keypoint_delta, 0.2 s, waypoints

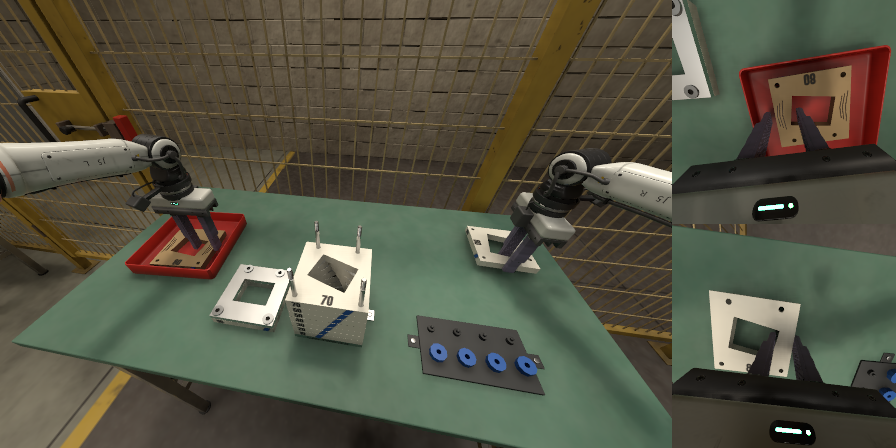R 433 445 368, 0 100 -1, -20 -1 -98, 31. L -351 439 423, 0 100 0, -100 0 9, 46. Base. Head 1 41. Camera 472, 0 65 76, 100 0 0

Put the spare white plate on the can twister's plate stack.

R473463491493499486509500516 L501471498497499509503499491 B500500500 E501500
